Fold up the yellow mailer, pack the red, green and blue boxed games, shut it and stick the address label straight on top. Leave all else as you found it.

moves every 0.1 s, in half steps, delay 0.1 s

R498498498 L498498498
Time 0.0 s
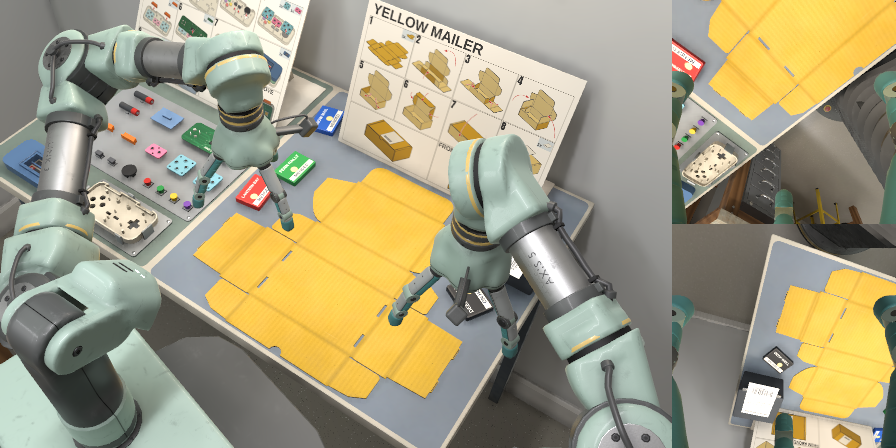C552 R540687365500600500433500575142t500418647i571541647m429541647e564649302 L470697422500600500567500426142t500582647i571459647m429459647e408660448

B496502505
B484508518
R495496497 B470515535
B458520549
B453523555
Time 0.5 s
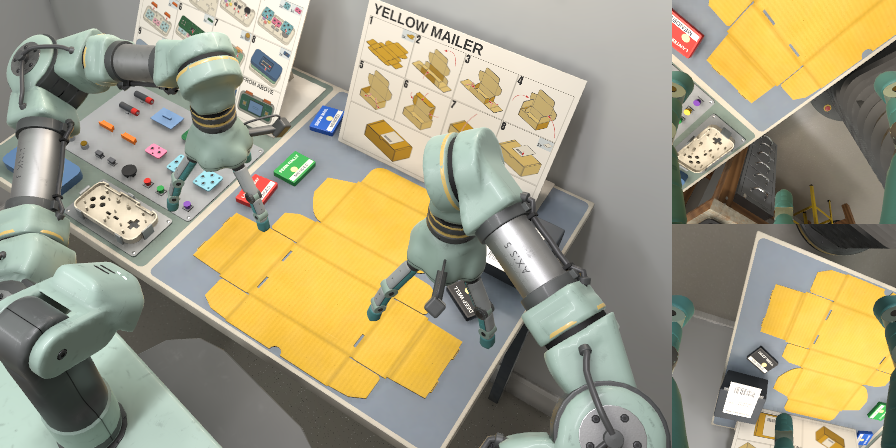C552 R530688369499600500429499570142t500418647i571541647m429541647e558649306 L455697422499600500572500431142t500582647i571459647m429459647e395660444

B453523554
B461519545
B475512530
B490505513
L518500502
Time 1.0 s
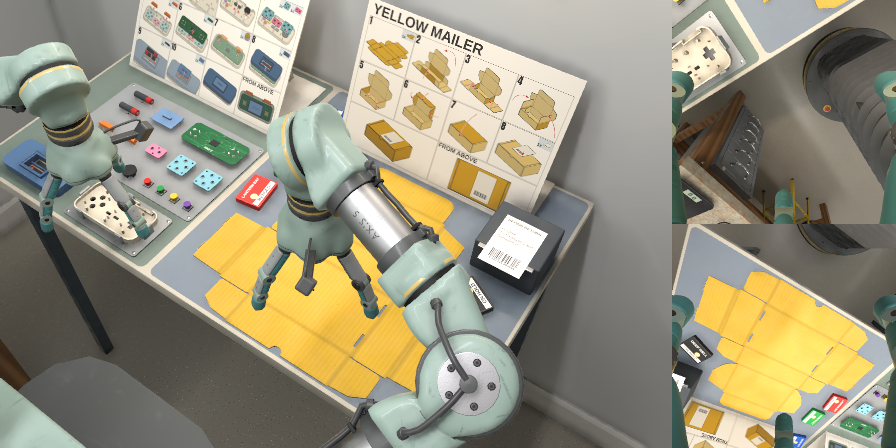C552 R495686375501600500418501558142t500418647i571541647m429541647e535649319 L414697415501600500582499443142t500582647i571459647m429459647e352660427

hold
hold
hold
hold
hold
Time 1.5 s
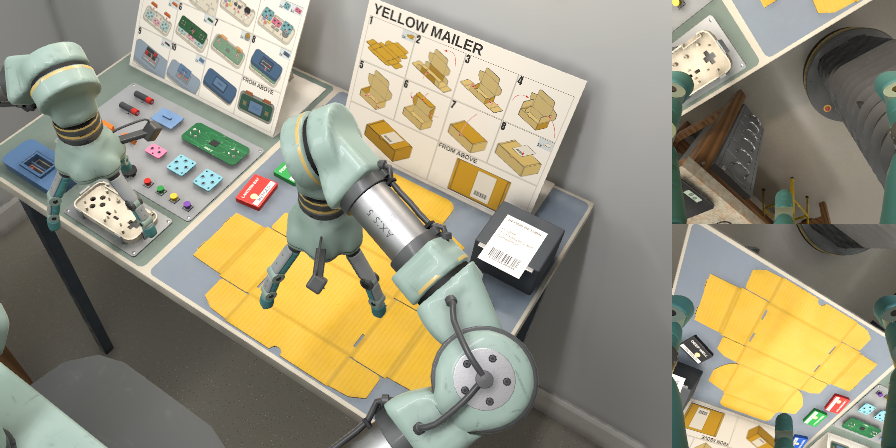C552 R498687376500600499418500558142t500418647i571541647m429541647e535649320 L416697416500600500582500443142t500582647i571459647m429459647e351660427

hold
hold
hold
hold
hold
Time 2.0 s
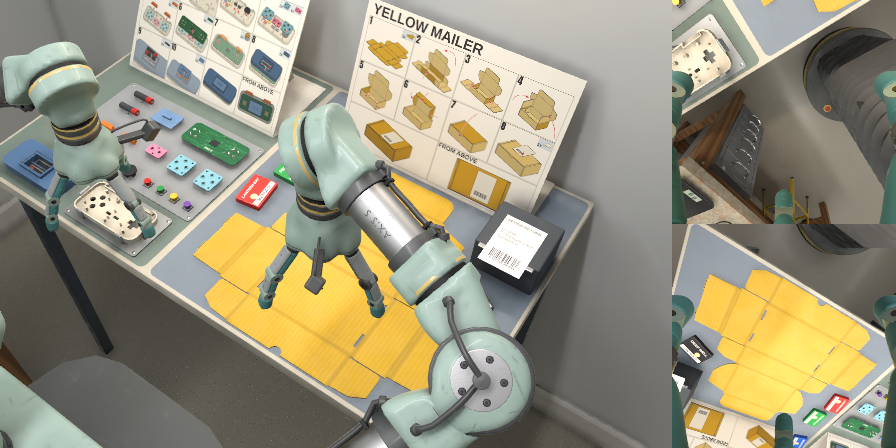C552 R498687376500600499418500558142t500418647i571541647m429541647e534649320 L416697416500600500582500443142t500582647i571459647m429459647e350660427

hold
R500486498e500490502 L500486498e504490501
R500472498e500476502 L500472498e504476501
R500460498e500464502 L500460498e504464501
R499464496e501466504 L499464496e504466501
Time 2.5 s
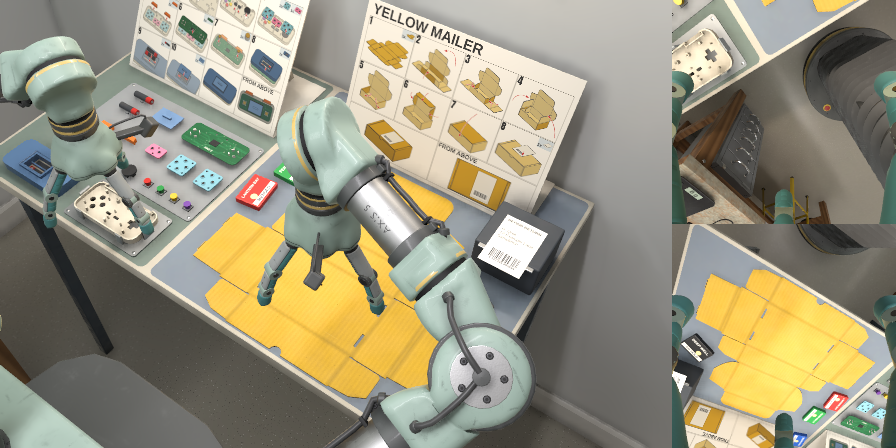C552 R498684376500600499418500558142t500418647i571541647m429541647e534647320 L416694416500600500582500443142t500582647i571459647m429459647e350658427

R499478496 L499476496
hold
R500498498 L500498498
hold
hold
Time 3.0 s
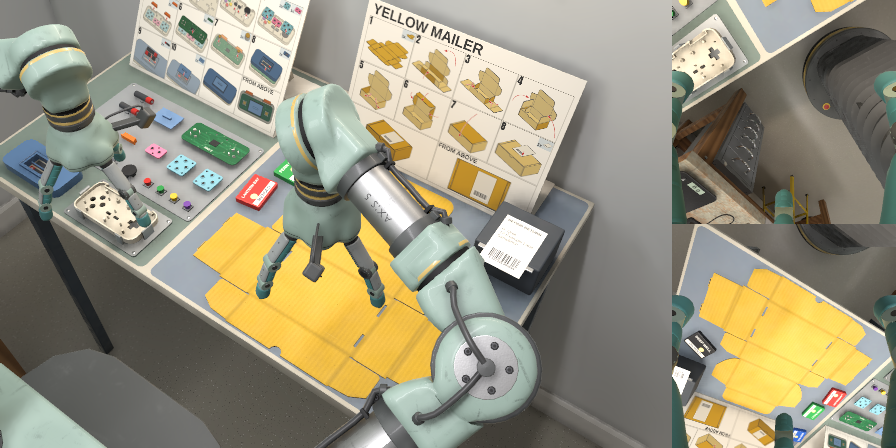C552 R498681376500600500418500558142t500418647i571541647m429541647e535643320 L416691416500600500582500443142t500582647i571459647m429459647e350654427

hold
R504536528504496511500t500503500i497498500m503498500 L530518482509470496500t500497500i497502500m503502500
R512574560510492521500t500512500i490494500m510494500 L561538466516440491500t500488500i490506500m510506500
R518606586514492530500i490494500m510494500 L585556455520418484500t500488500i490506500m510506500
R521610591516494530500t500510499i491495499m509495499 L594560453519412478500t500490500i490505500m510505500
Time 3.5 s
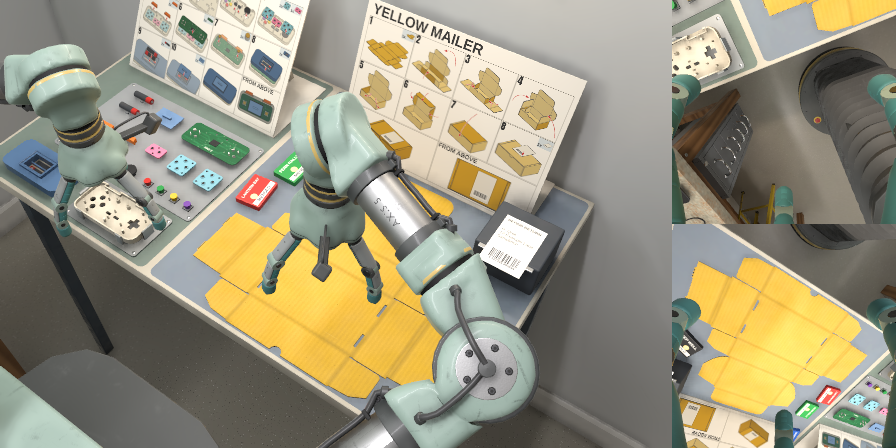C552 R498688382492600502417492555132t500426647i564537647m436537647e536648322 L422695413502600506592500462132t500574647i564463647m436463647e355656429

R518608588518496530500t500507499i491495499m509495499 L593562450514412472500t500493500i490505500m510505500
R512606586519498527500t500506500i490495500m510495500 L591562448509414467500t500495500i490506500m510506500
R512606586521502525500t500505500i489494500m511494500 L589562448502416462500t500495500i491506500m509506500e607584509
R512606588522506523500t500506500i489494500m511494500 L591564448495418456500t500494500i491506500m509506500e600592501
R514608589522508523500t500507500i490494500m510494500 L593566450485420454500t500493500i490506500m510506500e583588495
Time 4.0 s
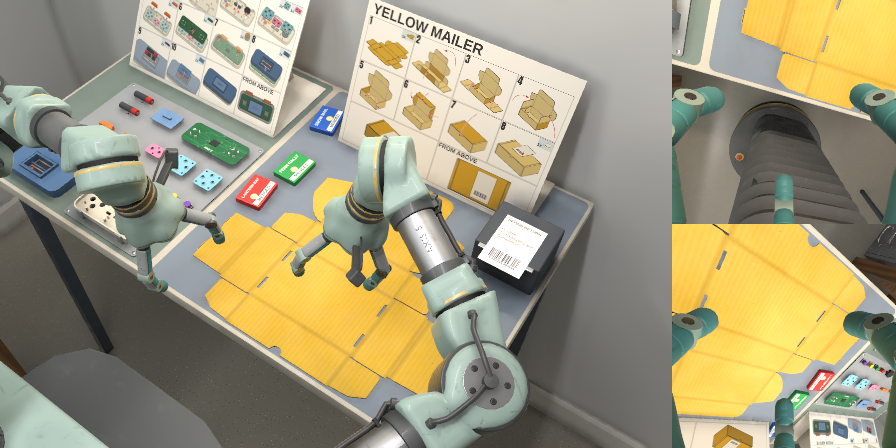C552 R501713403471594515421467551102t500437646i549529647m451529647e538673328 L443710403516597521594479526103t500563647i550471647m450471647e379668432

R513600583520510519500t500508500i490494500m510494500e486566517 L594564453478422452500t500492500i490506500m510506500e565578492
R509572555514508513500t500509500i490494500m510494500e482570519 L592566452469426452500t500491500i490506500m510506500e552586489
R504530528509506506500t500509500i490494500m510494500 L590562452461428453500t500491500i490505500m510505500e542586485
R499504506t500509500i490494500m510494500 L588562454452432455500t500492500i495502500m505502500e526594485
Rt500512500i490494500m510494500 L581558458449440460500t500491500i496502500m504502500e516594481
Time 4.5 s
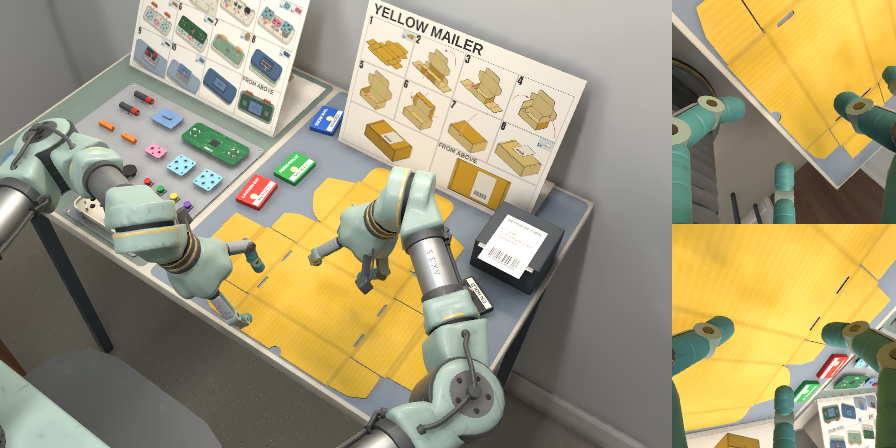C552 R504730417461588527428453551071t500450646i534520647m466520647e535690332 L465725392538591517552464577073t500550647i536479647m464479647e395687431

Rt500512500i490494500m510494500 L555540471463460474500t500489500e507574485
Rt500512500i490494500m510494500 L528518486481480486500t500492499i488508497m513507497
Rt500512500i490494500m510494500 Lt500497500i499501500m501501500
Rt500512500i490494500m510494500 Lt500498500
Rt500512500i495497500m505497500
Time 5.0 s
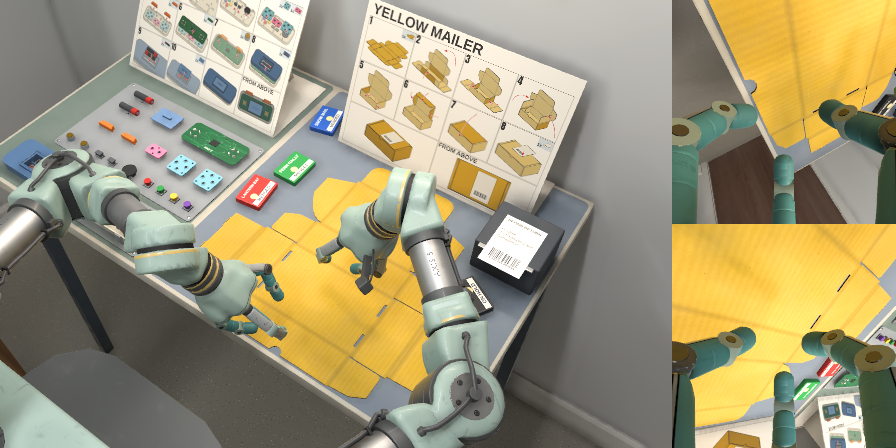C552 R504730417461588527428453551036t500468647i520512647m480512647e535691332 L475731387549587508528475593055t500539647i529483646m471483646e397700428

Rt500512500i495497500m505497500
Rt500503499i495497498m505497498 Li501499500
R497496497t500511494i482489490m518489490 L497496497
R497494497t500503500i498499499m502499499 L497494497
Rt500512496i488493493m512493493
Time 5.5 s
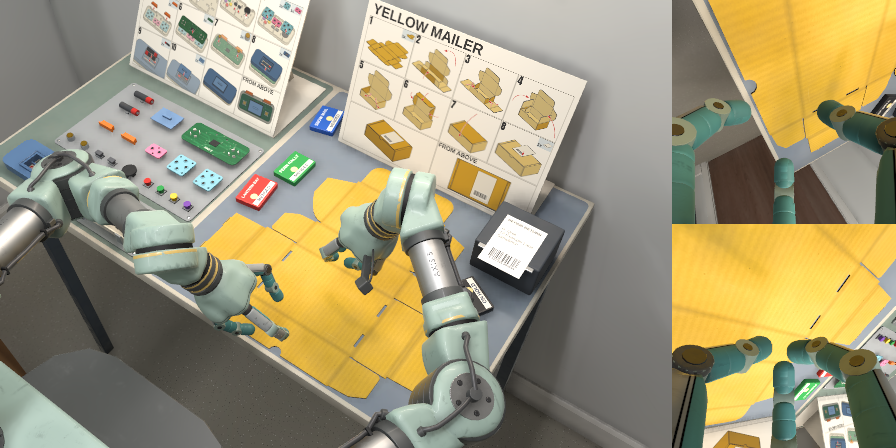C552 R503730417461588527428453551005t500483644i507503642m493503643e536691332 L475731387549587509528475593060t500538647i533481647m467481647e397700428

Rt500519490i479489483m521489483
Rt500497502i505503503m495503503
Rt500494504i508507505m492507505
Rt500494504i509507505m491507505
R498512498 L498500498
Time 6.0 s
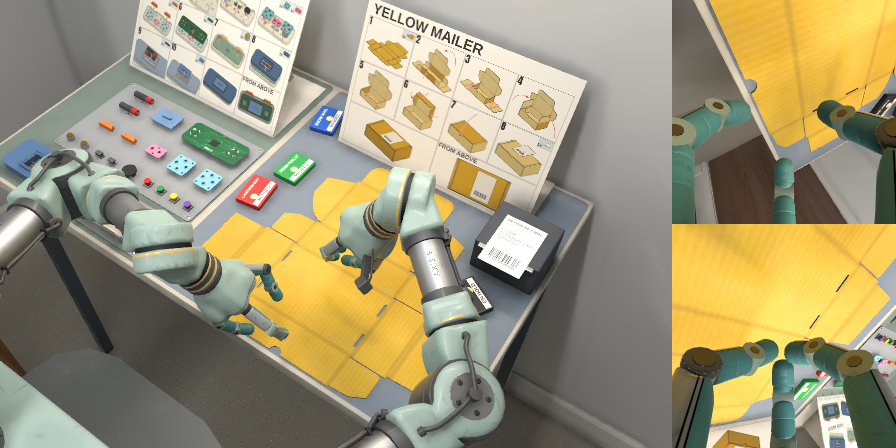C552 R503729417461588527428453551010t500485645i510506645m490506645e536691332 L475731387549587509528475593060t500538647i533481647m467481647e397699428

R499538496i502501501m498501501 L498504498
R499562496 L498506498
R499574496500498498500 L498508498
R498572498 L498508498
R498564498 L498508498
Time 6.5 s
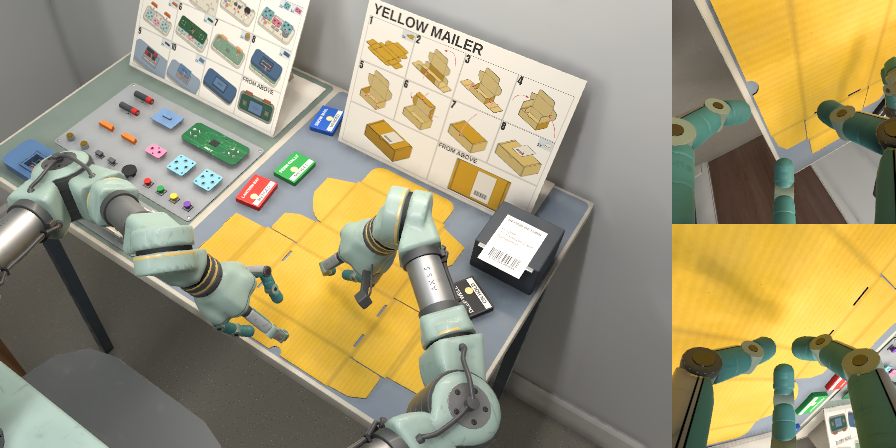C552 R504740416462588527427453550016t500484646i514508647m486508647e535696331 L475732387549587509528475593060t500538647i533481647m467481647e397700428

R498554498500500500500 L498506498
R498546498
R496534499
R496520499
Rt500494504
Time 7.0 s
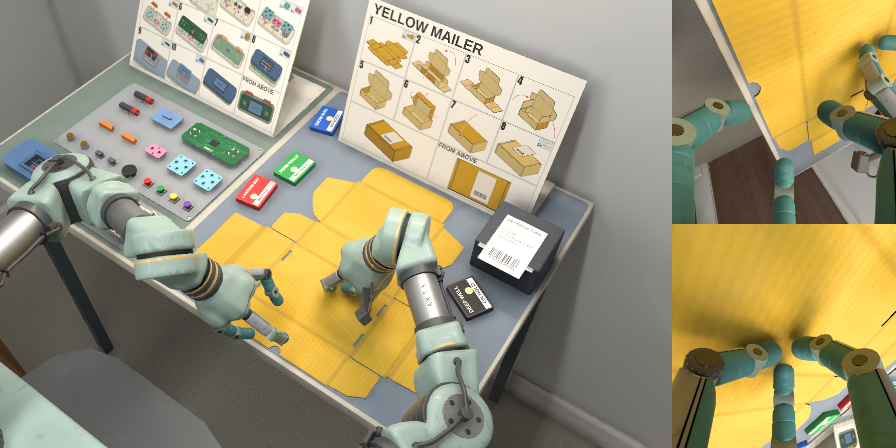C552 R504750416462588527427453550012t500490643i514508647m486508647e534703330 L475734387549586509528475593060t500538647i533481647m467481647e397702428

Rt500491505
Rt500489506
Rt500486507
Rt500485507
R495510497t500483508 L495500497
R490512490t500482508 L479506475e502486502
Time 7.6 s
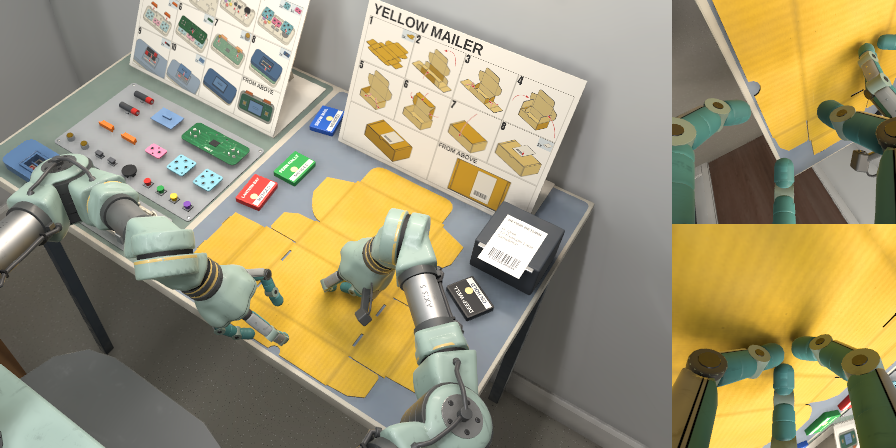C552 R504750416462588527427453550011t500491643i514508647m486508647e534703330 L475734387549586509528475593060t500538647i533481647m467481647e397702428

R484512480t500481508 L461512453e503484503
R477514473t500480508 L465510456
R476514468t500478508 L479504473
R476514468t500477508
R477514466t500476508 L498498498500500502500
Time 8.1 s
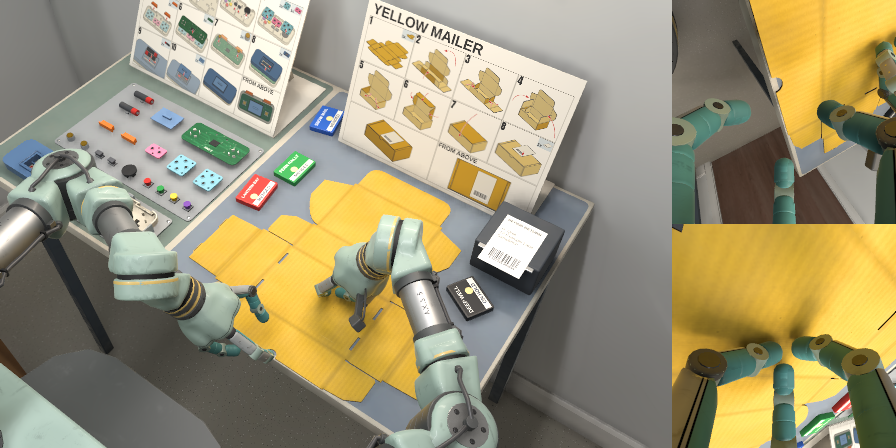C552 R501750413462588528427453550012t500489644i514508647m486508647e535704328 L469736380550586509527475593060t500538647i533481647m467481647e397700428

R477516466t500476508
R478516469t500475508
R483518476t500475508
Rt500474508
R495518493
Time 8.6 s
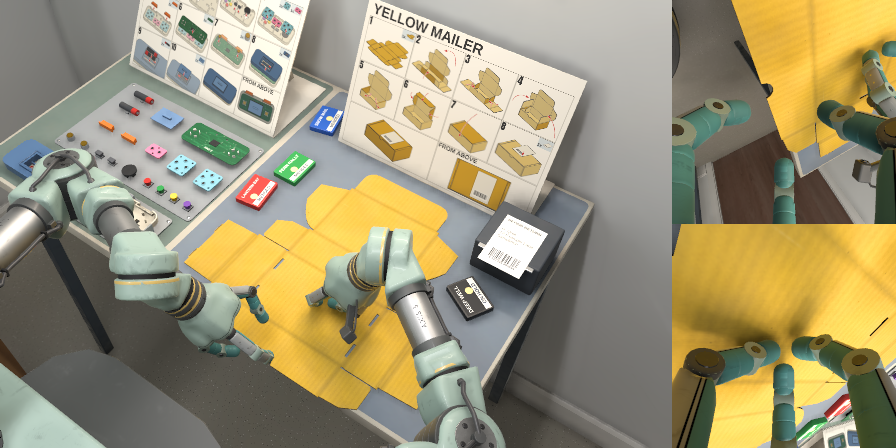C552 R498749408462588528427453550013t500488645i514508647m486508647e537705324 L469736380549587509528475593060t500538647i533481647m467481647e398699428

R497518497t500474507
R498518500
Rt500474507
hold
hold
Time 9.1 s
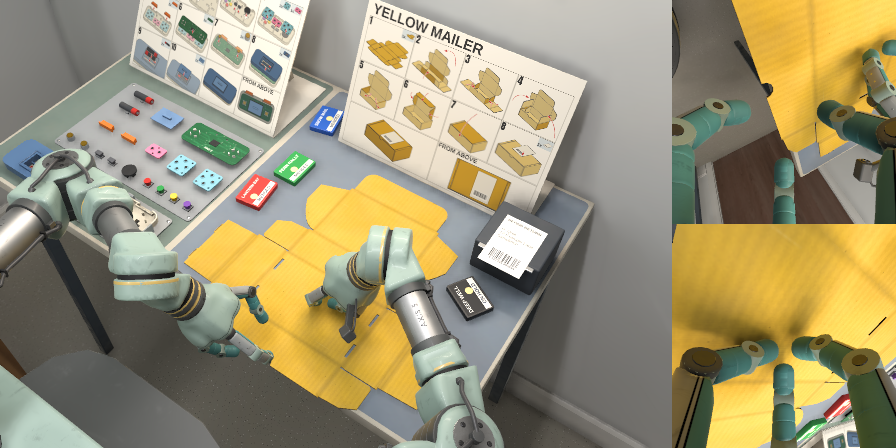C552 R498749409462588528427453550014t500486645i514508647m486508647e537705324 L469736380549587509528475593060t500538647i533481647m467481647e398699428

Rt500475508
hold
L502500500
hold
hold
L500500500
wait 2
R494520489
R488520479
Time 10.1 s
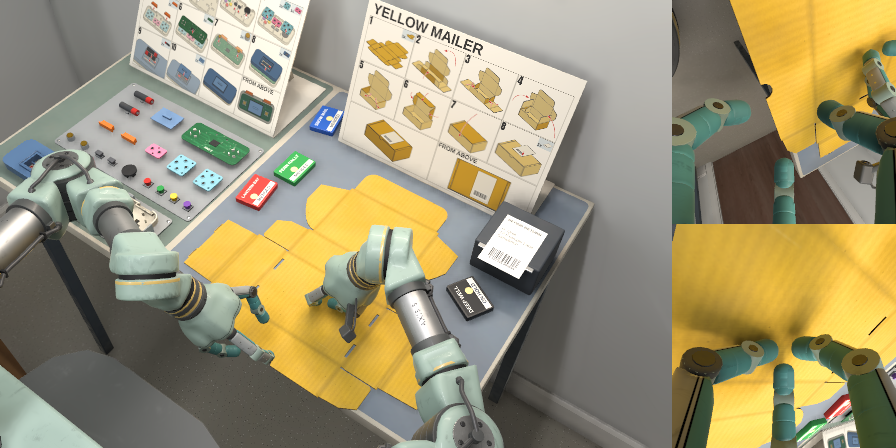C552 R498749409462588527427453550014t500486645i514508647m486508647e537705325 L470736380549587509528475593060t500538647i533481647m467481647e398700428

R484520472
R478520469
R483520474
R487520483
R493520492
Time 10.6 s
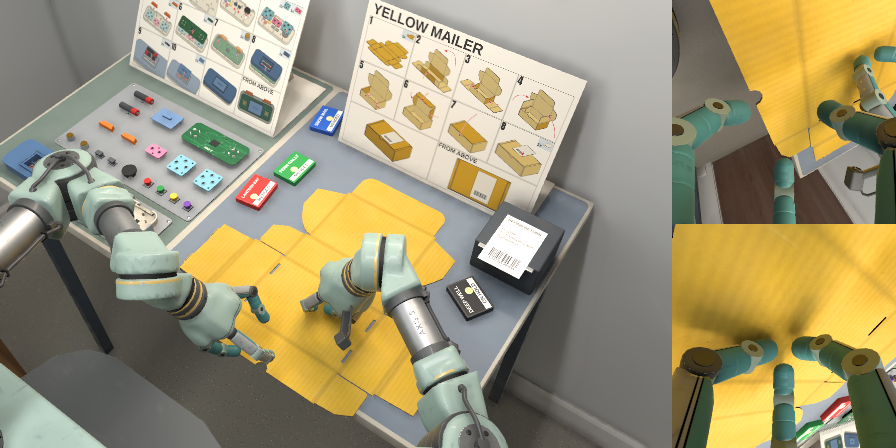C552 R496749405462588528427453550015t500486645i514508647m486508647e538706322 L470736381549587509528475593060t500538647i533481647m467481647e398700428

R497520497
R498520498
Rt500476508
hold
hold
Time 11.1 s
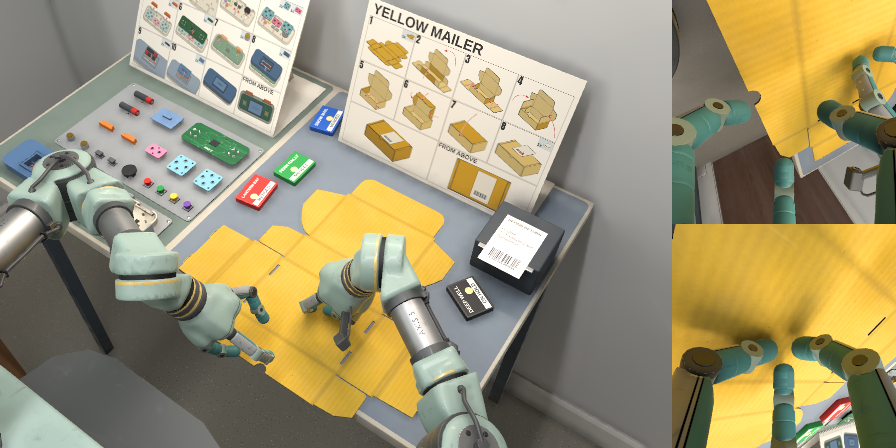C552 R496749405462588528427453550015t500486645i514508647m486508647e538706322 L470736380549587509528475593060t500538647i533481647m467481647e398700428

Rt500477507 L499528496
L497558493
L497576493e483550492
L498568498e484528497
L501552504e485510501
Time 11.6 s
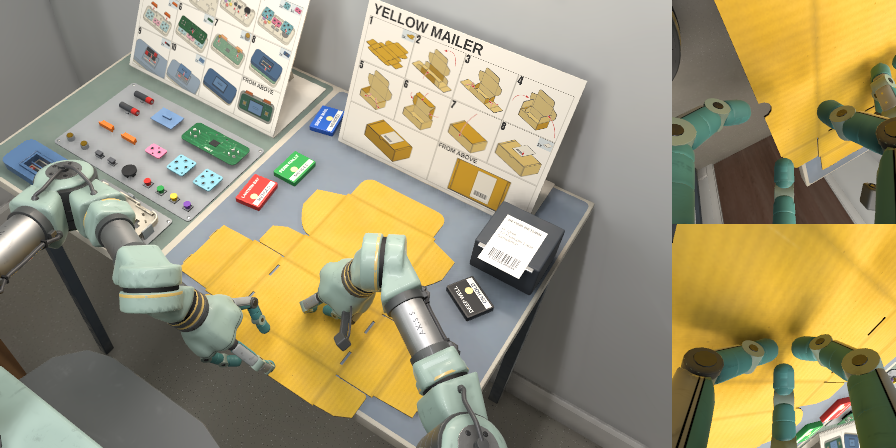C552 R496749405462588528427453550015t500486646i514508647m486508647e538706322 L469744379549587509528475593060t500538647i533481647m467481647e396705427

L504536509e487506501
Rt500477507 L511518517e489502502
L514506519
L514498521
L512494519
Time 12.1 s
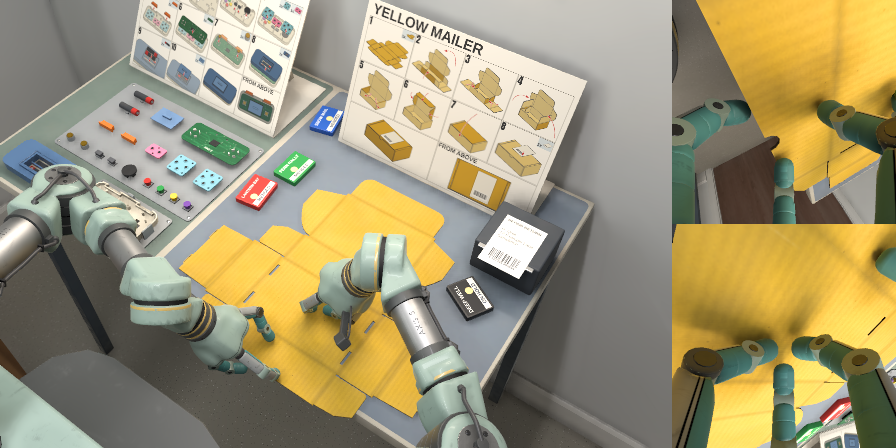C552 R496749405462588527427453550015t500486646i514508647m486508647e538705322 L471752382549587509528475593060t500538647i533481647m467481647e394707427

Rt500478507 L506482518492486498500
L501470515484474497500
L499468516480462500500
L499474516477460503500
Rt500478506 L501480516476460507500
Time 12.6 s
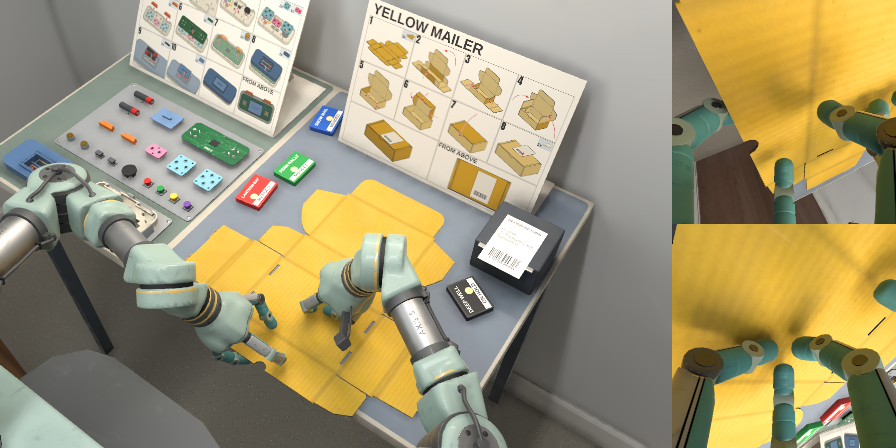C552 R496749405462588527427453550015t500486646i514508647m486508647e538705322 L472748386549587509515482597061t500538647i534480647m467481647e392706427

L501482516476460509500i497502499
R497520497 L500482520475456513500
L501480525471452518500
L502480527471448522500i494502498
L502480529472446525500i493502498
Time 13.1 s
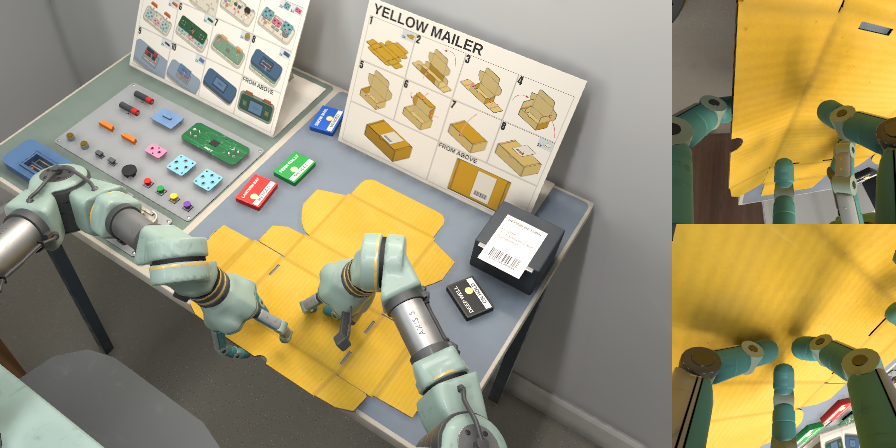C552 R496749405462588527427453550014t500486644i514508647m486508647e538706322 L472745390539592506483501598062t500538647i537480647m467481647e394706427

Rt500478508 L502480529476444526500i492502498
L502480529478442524500i492502498
L502482529480440518500i491502498
L501482533481440510500e508484502
L508482541485444505500i490502498e499480506
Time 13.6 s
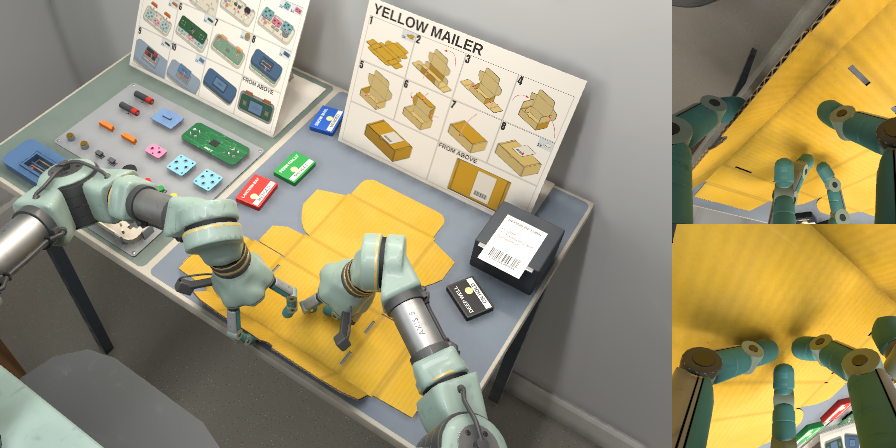C552 R496749405462588527427453550014t500486645i514508647m486508647e538706322 L472742396521598501442512580062t500538647i536481647m467481647e400703426

L516484549489454504500
L527494555493470503500i489501498
L534504559i489501498
L535518557502496502500i489501498
L532528550503500505500i489501499
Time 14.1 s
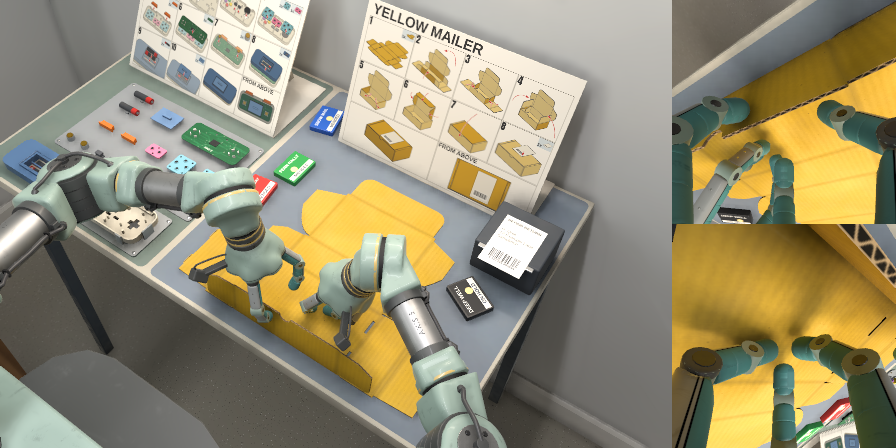C552 R496749405462588528427453550014t500486645i514508647m486508647e538706322 L476740406517598498420515558061t500538647i535481646m467481647e401700427

L526532538503500507500
L520532529502500509500i487501499
Ri508500502 L512526521505498507500i485501498
Rt500479507i509500502 L506520511505498503500i482501498
Ri511500503 L491502492507498495500i480502498
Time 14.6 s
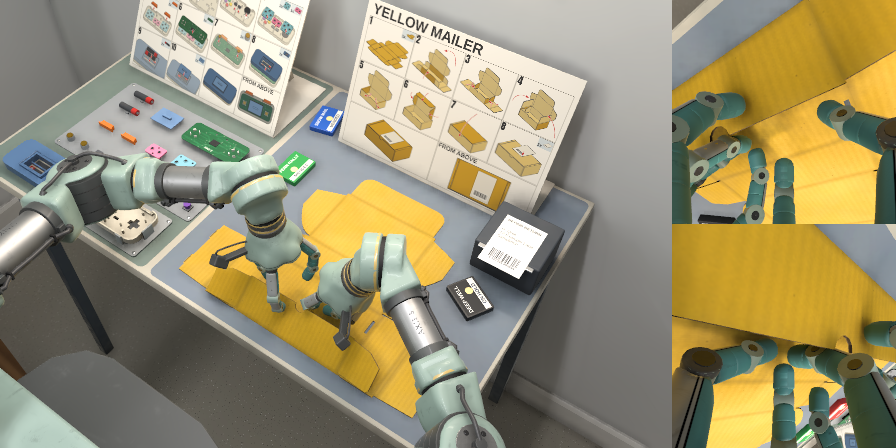C552 R496749405462588527427453550011t500485645i507508645m486508647e538706323 L480743412512599496420512558064t500538647i540481646m467481647e406699425

Ri512500503 L477484473507498487500i478502498
Rt500480507i513500504 L463478453i479502498
Ri512499503 L456474439504500491500i484502497
Ri509497502 L461460443503506497500i493501498
Ri499499500 L472444457504512499500i497499500
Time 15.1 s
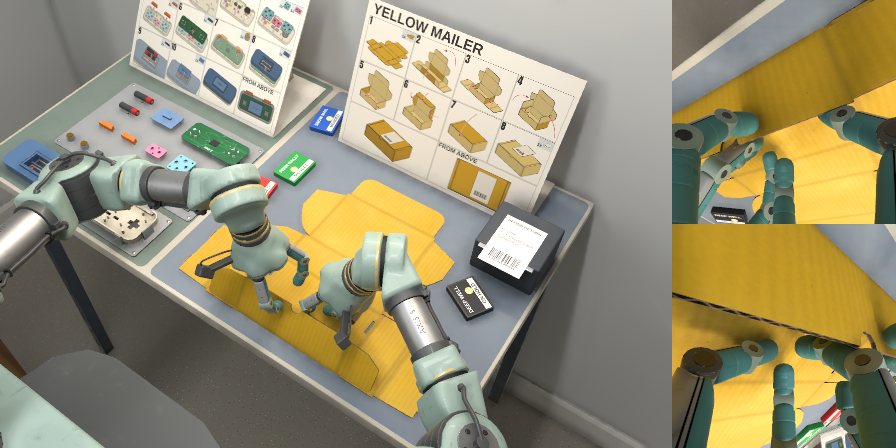C552 R496749405461588527428453550017t500486645i518509648m486508647e538705322 L476740406518598498420516558053t500538647i521481645m467481647e401700427

Ri495500499 L486450479504512499500i501498501
Ri494500498 Li504498501
L497494497i512501502
Ri498500499 Li512501502
Li510501501
